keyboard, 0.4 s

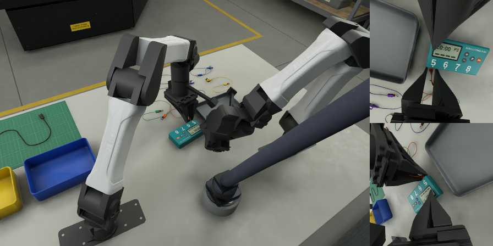R 91 594 538, -51 78 36, 86 49 14, 0. L 50 611 580, 7 99 -9, -77 -1 -63, 18. Camera 631, 4 73 68, 100 -6 0

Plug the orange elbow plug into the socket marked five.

R> d4 r10 w3 i1 l1 L> a15 r34 s12
